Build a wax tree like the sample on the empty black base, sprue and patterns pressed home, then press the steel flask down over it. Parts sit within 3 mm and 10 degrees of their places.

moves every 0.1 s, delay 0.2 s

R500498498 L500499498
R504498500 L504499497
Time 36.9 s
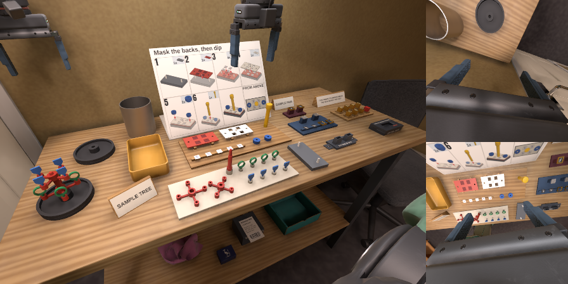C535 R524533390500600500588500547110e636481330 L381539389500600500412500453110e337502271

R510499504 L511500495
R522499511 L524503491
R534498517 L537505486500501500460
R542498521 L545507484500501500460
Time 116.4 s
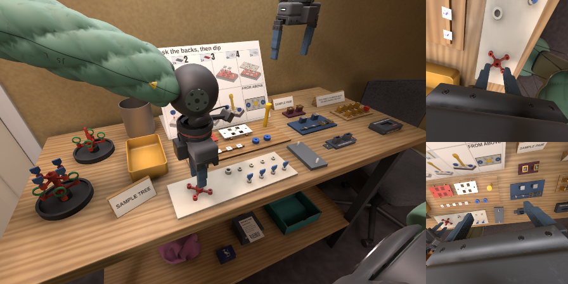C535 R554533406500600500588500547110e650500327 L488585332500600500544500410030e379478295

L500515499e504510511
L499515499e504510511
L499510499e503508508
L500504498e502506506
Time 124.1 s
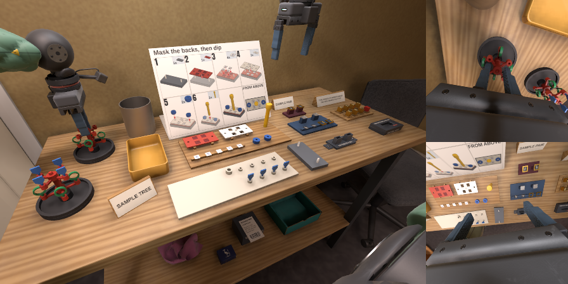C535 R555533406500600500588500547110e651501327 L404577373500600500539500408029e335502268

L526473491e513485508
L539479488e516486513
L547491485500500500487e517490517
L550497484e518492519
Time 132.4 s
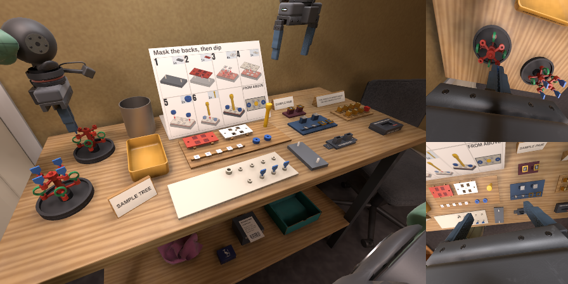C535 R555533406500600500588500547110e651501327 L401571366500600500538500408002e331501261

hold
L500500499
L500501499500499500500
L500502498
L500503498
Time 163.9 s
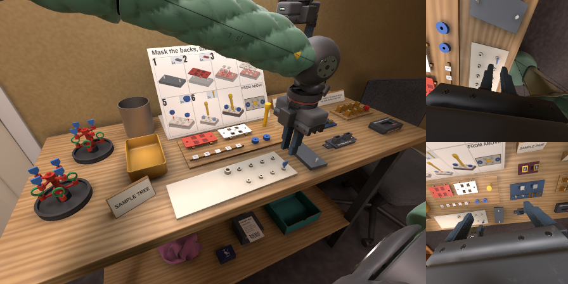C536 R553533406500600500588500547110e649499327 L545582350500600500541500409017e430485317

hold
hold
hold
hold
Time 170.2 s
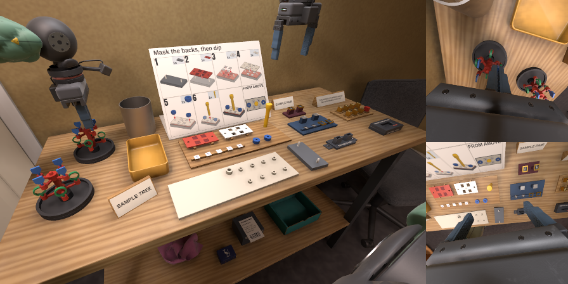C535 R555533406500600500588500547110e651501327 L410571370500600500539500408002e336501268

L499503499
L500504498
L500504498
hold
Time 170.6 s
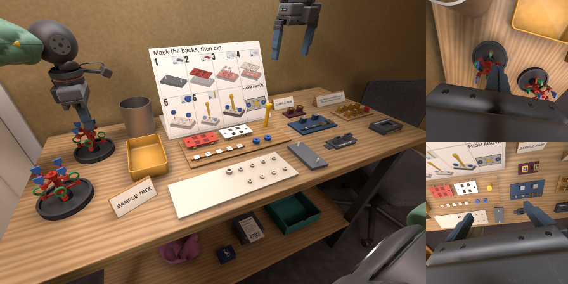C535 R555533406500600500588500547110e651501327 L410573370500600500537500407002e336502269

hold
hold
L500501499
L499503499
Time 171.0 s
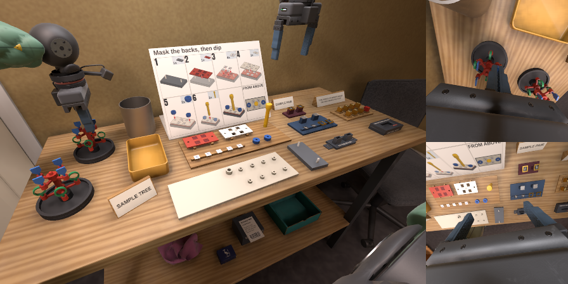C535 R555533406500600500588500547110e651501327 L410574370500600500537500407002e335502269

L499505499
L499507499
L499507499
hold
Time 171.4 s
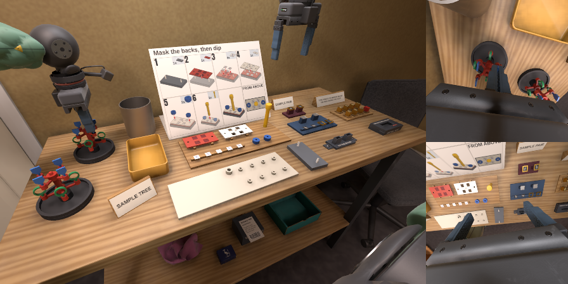C535 R555533406500600500588500547110e651500327 L410575370500600500537500407002e335503269

L499502499500501500500
L499496499e503498503
L499493499
L500492498
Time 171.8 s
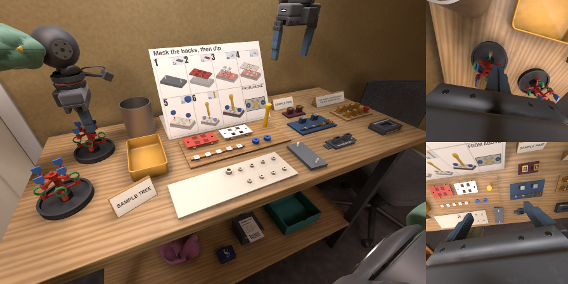C535 R554533406500600500588500547110e651500327 L410575370500600500537500407002e335503269

hold
hold
hold
hold
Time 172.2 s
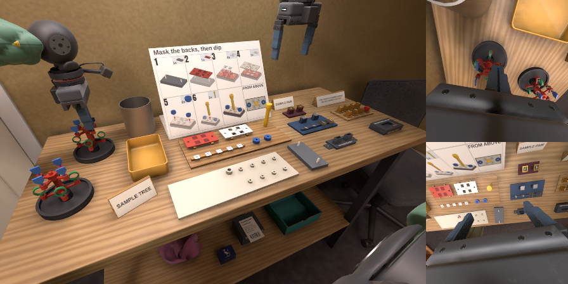C535 R555533406500600500588500547110e651500327 L410573370500600500537500407002e336501268

L500502499
L500504499500500500512
hold
hold
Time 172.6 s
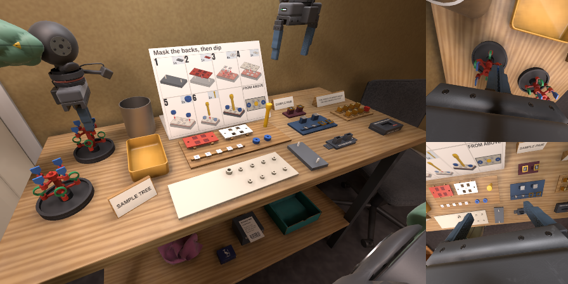C535 R555533406500600500588500547110e651500327 L410574370500600500537500407002e336502269

hold
L499499498
hold
hold
hold
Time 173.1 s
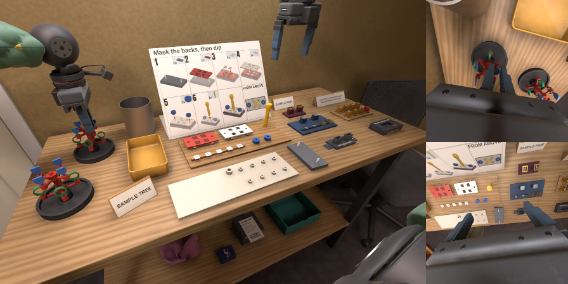C535 R555533406500600500588500547110e651501327 L410574370500600500537500407014e335502269

L500491499
L500482499
L500477498500506500500
L500478498500513500500
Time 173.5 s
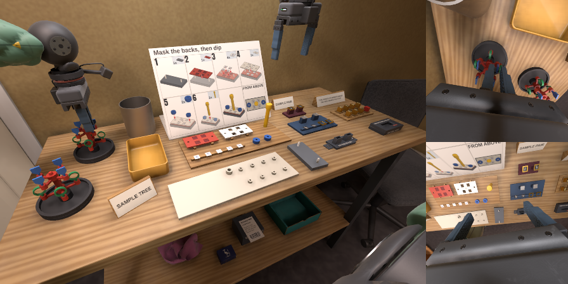C535 R555533406500600500588500547110e651501327 L410571370500600500537500407014e336501268

L500477499501517500500
L500478501501519500500e504498505
L502480503500519500500
L506481506500519500500
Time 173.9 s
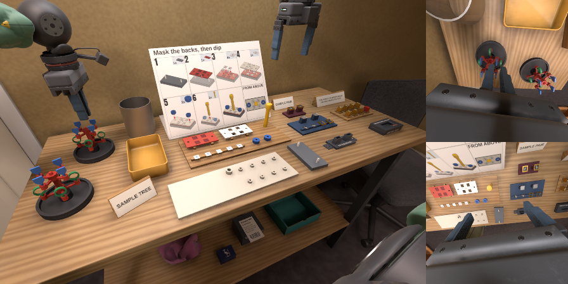C535 R555533406500600500588500547110e651501327 L410562370500600500514500401014e336499267

L508485510500519500500
L509487513500519500540
L511491514500518500540
L511494515500519500540e514504523
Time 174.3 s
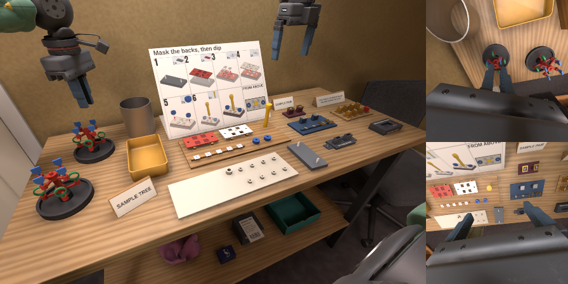C535 R555533406500600500588500547110e651501327 L413556374500600500489500401014e338499270

L511497515500519500540
L512497516500519500540
L512498516501519500540
L511499516501519500533
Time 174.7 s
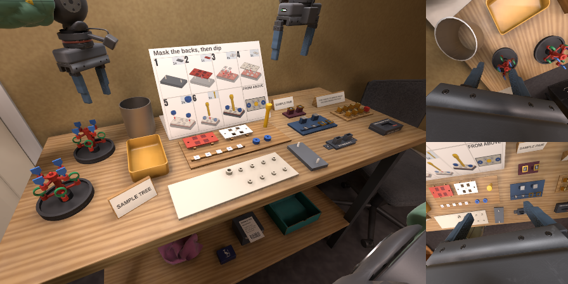C535 R555533406500600500588500547110e651501327 L418554382500600500458500409077e344501280

L511499515500518500500
L512499515500518500500
L512499516500519500500e517507522
L511500515500519500500
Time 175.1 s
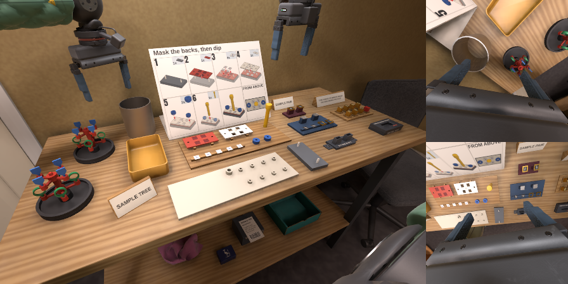C535 R555533406500600500588500547110e651501327 L423554389500600500437500422110e347504285

L511501515501519500500
L511503515501518500500
L510507514500518500500
L509511512500516500500
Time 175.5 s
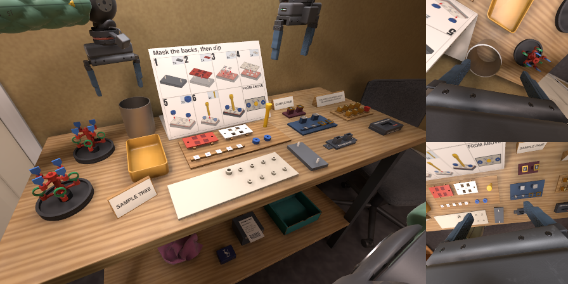C535 R555533406500600500588500547110e651500327 L428555396500600500417500444110e353506292

L505512507501510500500
L502511501
L500507498
hold
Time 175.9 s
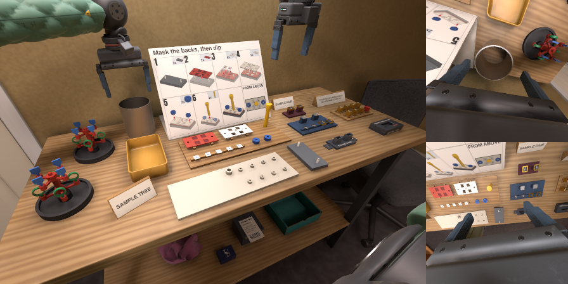C536 R554533406500600500588500547110e651500326 L431561400500600500408500460110e356511298

hold
hold
hold
hold
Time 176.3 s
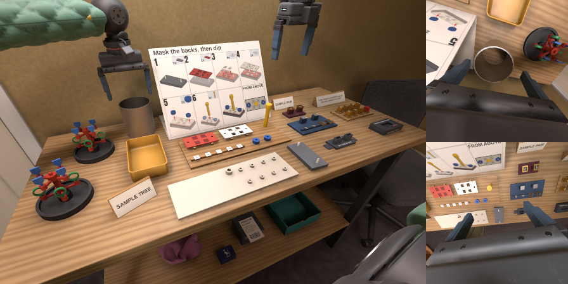C535 R555533406500600500588500547110e651500327 L432561400500600500408500460110e356511298

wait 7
L500501504
L501503508
L501507506
L500512502e505507507
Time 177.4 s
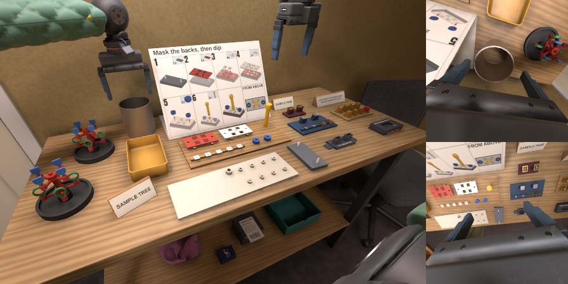C535 R555533406500600500588500547110e651500327 L432562402500600500408500460110e357512299

L499522499
L499530498
L499535498
L500534499
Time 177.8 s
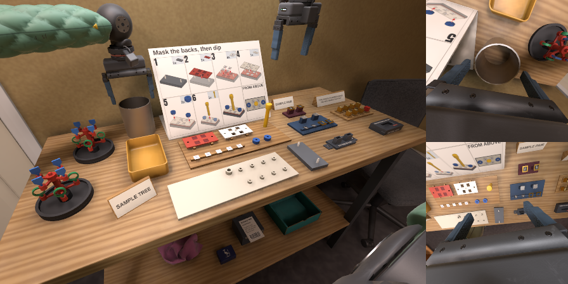C535 R554533406500600500588500547110e651500327 L432570403500600500408500460110e357516300

L500530499
L500525498
L500517498e503511506
L499509499e505506506
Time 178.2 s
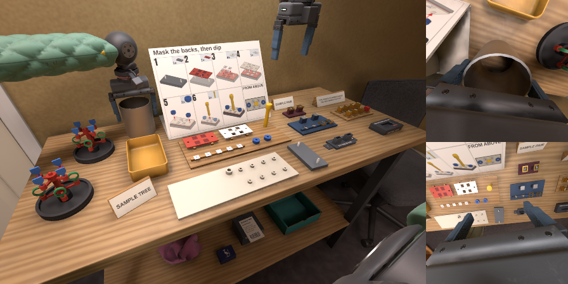C536 R555533406500600500588500547110e651500326 L432584403500600500408500460110e355523302

L500502499
hold
L499498499500500500460
L499498499500500500460
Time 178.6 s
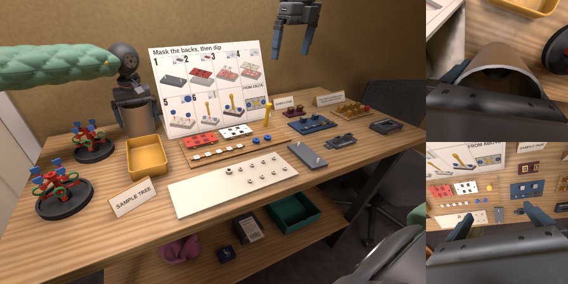C535 R555533406500600500588500547110e651500326 L432588403500600500408500460110e355523302

L500499498500500500460
L500499498500500500490
L500499498500500500490
L500499498500500500490
hold
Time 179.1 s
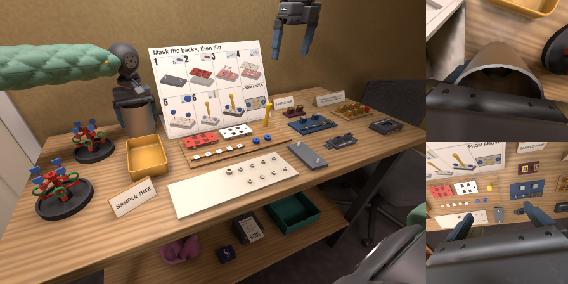C535 R555533406500600500588500547110e651500326 L432588403500600500408500460100e355523302

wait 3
L499490499
L499479499
L500461499
L501446498
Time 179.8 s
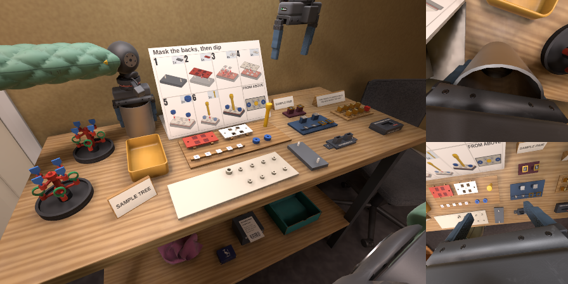C536 R555533406500600500588500547110e651500326 L432585403500600500408500460100e356522301

L501439498e511477501
L498440496e510476499
L489448488e501480492
L479459477e488486482
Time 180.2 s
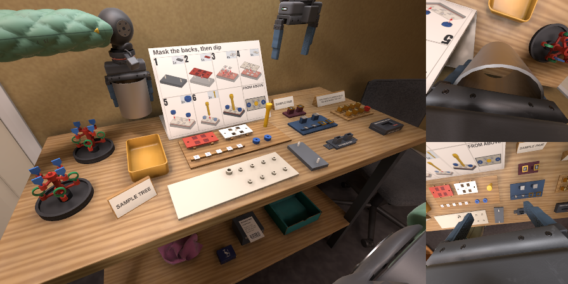C536 R555533405500600500588500547110e651501326 L432566403500600500408500460100e357515300

L469474466e476493474
L464487460e470500469
L461495457e467504465
L463499458e469507466
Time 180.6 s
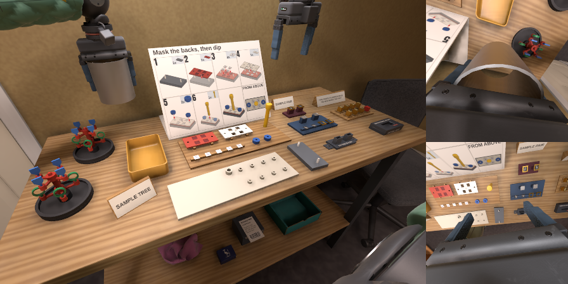C536 R554533405500600500588500547110e651500326 L420551390500600501408500460100e347507286

L467505462e473509469
L473512468e477512474
L483515480e486512487
L493513491e495510499
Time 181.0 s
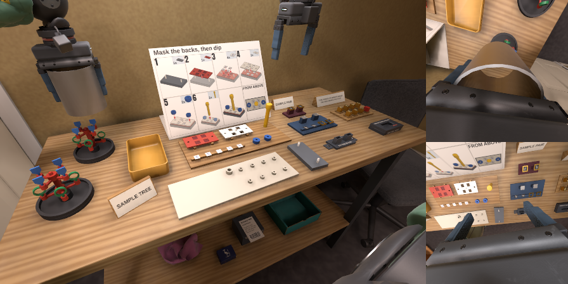C535 R555533406500600500588500547110e651501327 L406554375500600501408500460100e334509271

L499508498e500508505
Le502504505
hold
hold
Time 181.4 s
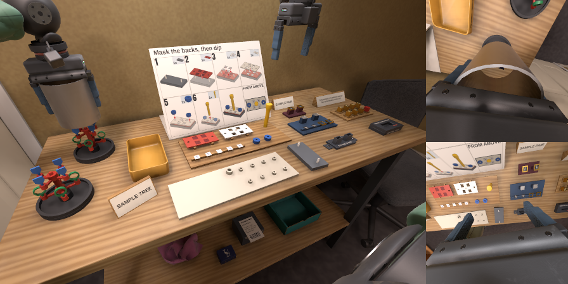C535 R555533406500600500588500547110e652501327 L404559373500600500408500460100e332512269

hold
hold
hold
hold
hold
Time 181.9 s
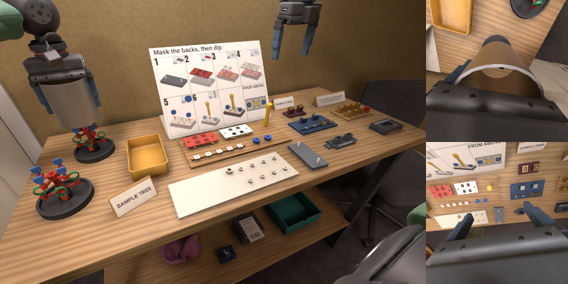C535 R555533406500600500588500547110e651501327 L404559373500600500408500460100e332511269

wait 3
L500503499
L500510499
L499519499
L499524499
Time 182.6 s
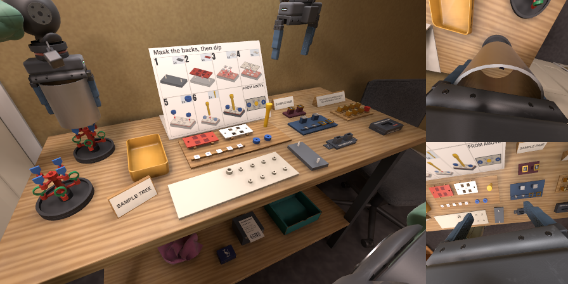C535 R555533406500600500588500547110e651501327 L404561373500600500408500460100e331513269

L500528498e499515507
L500528498e499515507
L500524499e500515508
L500522499e500513507
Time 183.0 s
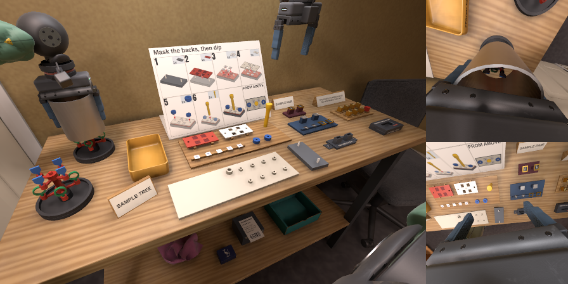C535 R555533406500600500588500547110e651501327 L404571373500600500408500460100e330517270

L500516498e501510506
L500507498e501507505
L500501498e502506506
Le502503505
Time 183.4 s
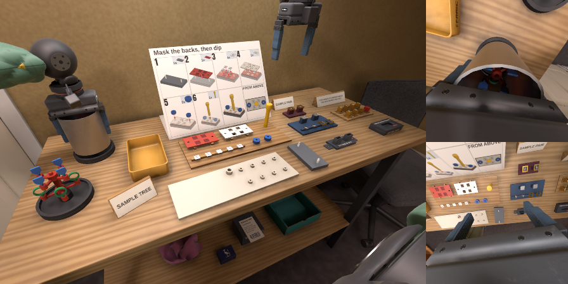C535 R555533406500600500588500547110e652501327 L404583373500600500408500460100e329522271

L499497499
hold
hold
hold
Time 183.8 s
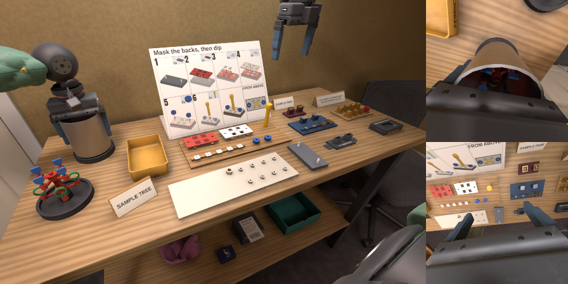C535 R555533406500600500588500547110e652501327 L404584373500600500408500460100e329523271

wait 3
L500497498
L501499499
L501500499
L500500499500499500500
L499499498500493500500
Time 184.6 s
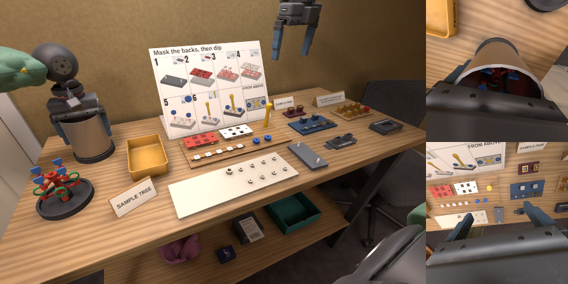C535 R555533406500600500588500547110e652501327 L404584373500600500408500460100e329523271

L499499498500485500500
L500499498500482500500e503498504
L500498499500483500500
L500497499500489500500
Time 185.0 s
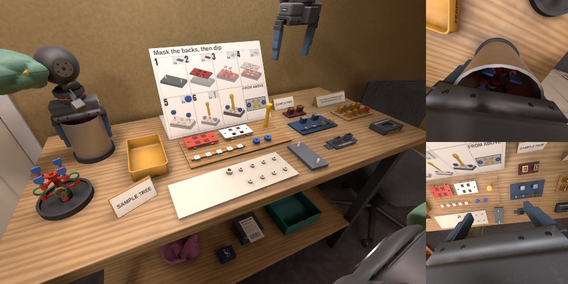C535 R555533406500600500588500547110e652501327 L404586373500600500414500450100e329523271

hold
hold
L500503499
L500508498
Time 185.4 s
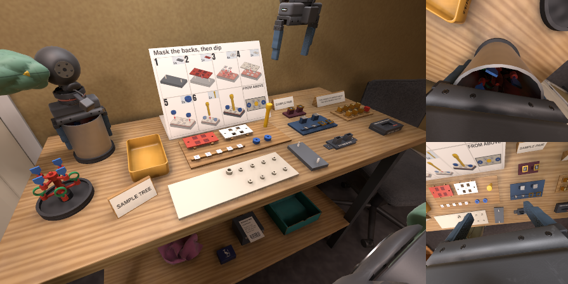C535 R555533406500600500588500547110e651501327 L404586373500600500423500436100e329522271

L500511498
L499514499
L499515499
L499516499
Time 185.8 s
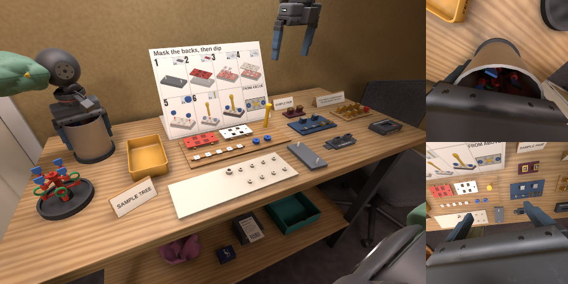C535 R555533406500600500588500547110e651501328 L404587374500600500423500436100e329523272

hold
hold
L500507498
L500498498
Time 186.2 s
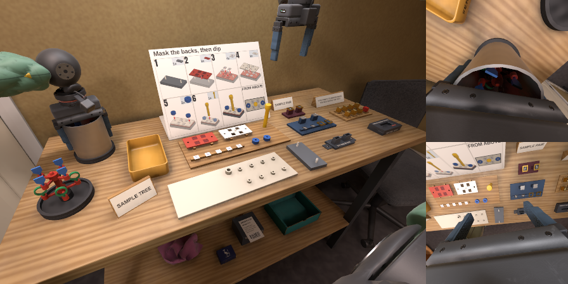C535 R554533407500600500588500547110e650500328 L404587374500600500423500436100e329524273

L500494498
L500493498e502497502
L500492498e502496502
hold
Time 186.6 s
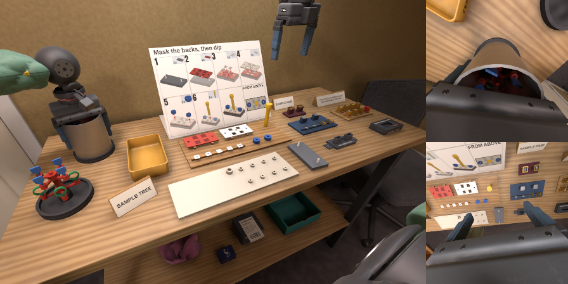C536 R555533406500600500588500547110e651500327 L404586373500600499423500436100e330522271

L500495498
hold
hold
L500494499
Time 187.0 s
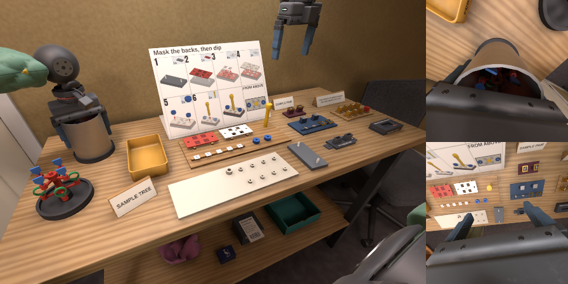C535 R555533406500600500588500547110e651501327 L404585373500600500423500437100e329522271

L500491498
hold
hold
hold
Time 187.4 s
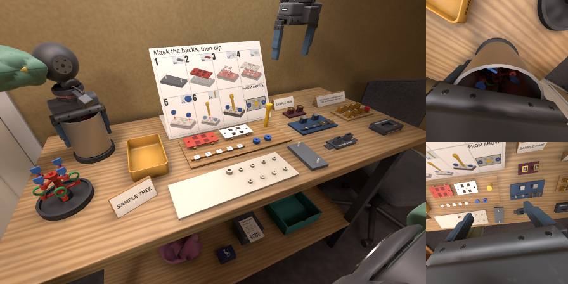C535 R555533406500600500588500547110e652501327 L404584373500600500423500437100e329521271

hold
hold
hold
L500496499
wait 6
L500498499
L500499499
L499500499
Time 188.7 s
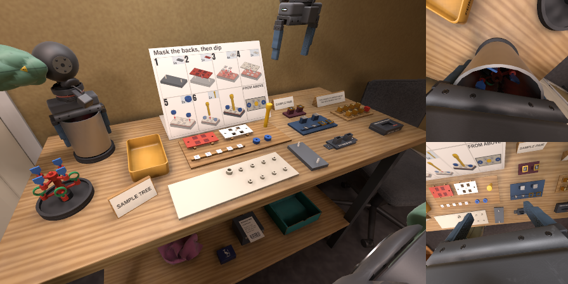C535 R555533406500600500588500547110e651501327 L404584373500600500423500437100e330521271

L499501499501501500500
L500500499501508500500
L500499498500515500500
L500499498500518500500
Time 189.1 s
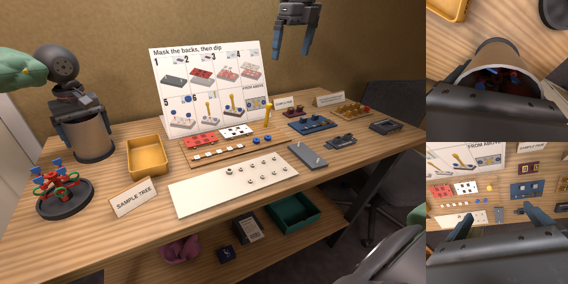C535 R555533406500600500588500547110e651501327 L404585373500600500421500438100e329522271

L500499499500517500500
L500498499500510500500
hold
hold
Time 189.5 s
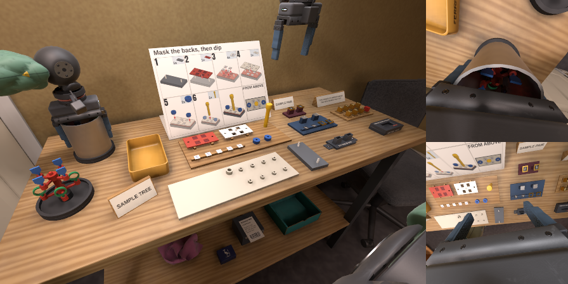C535 R555533406500600500588500547110e652501327 L404586373500600500409500459100e329524271

L499502499e502502504
L499508499e502505505
L500513498500500500500e502509507
L499517499e501511506
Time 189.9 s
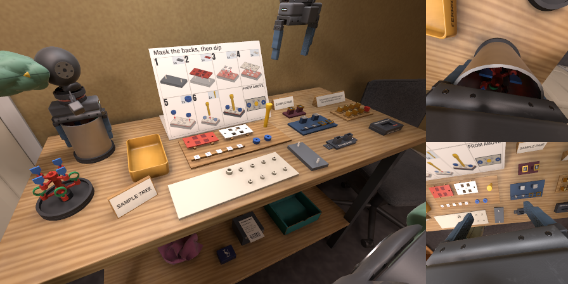C535 R555533406500600500588500547110e651501327 L404586373500600500408500460100e329524271

L499519499e501511506
L499519499
hold
hold
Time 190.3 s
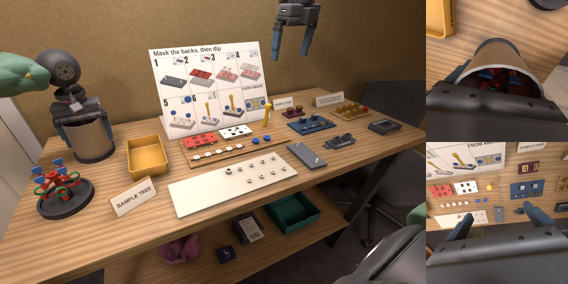C535 R554533406500600500588500547110e651501328 L404587374500600500408500460100e329525273

L500508499
L500498498
L500494498
L500492498
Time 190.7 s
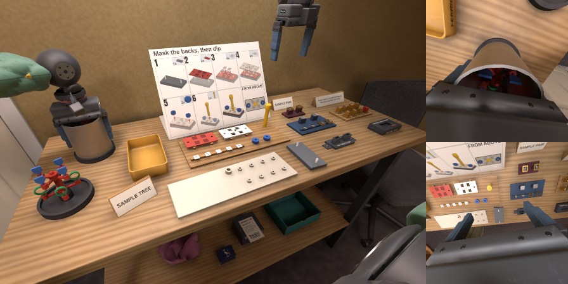C535 R554533407500600500588500547110e650500328 L404587374500600500408500460100e329524272

hold
hold
L500495498
hold
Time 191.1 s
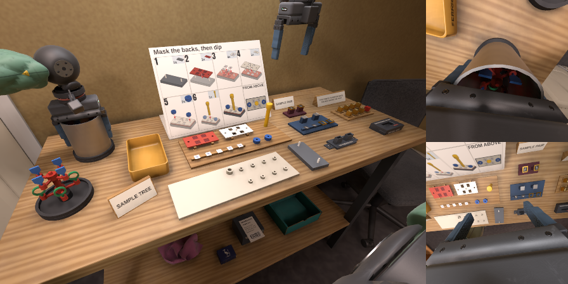C535 R555533406500600500588500547110e652501326 L404585373500600500408500460100e329524271

hold
hold
hold
hold
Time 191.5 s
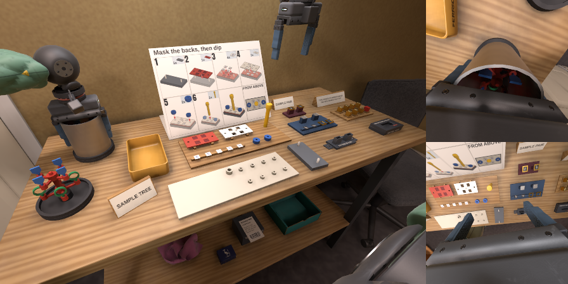C535 R555533406500600500588500547110e652501327 L404585373500600500408500460100e329524271

L500498498
L500502499500500500510
L499502499
hold
hold
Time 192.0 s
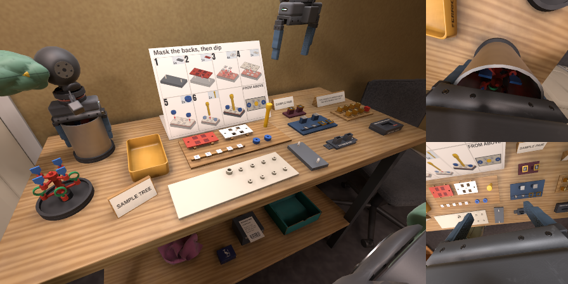C535 R555533406500600500588500547110e651501327 L404586373500600500408500460110e329524272

L500498499
L500491499
L500482499
L500468498e505487502
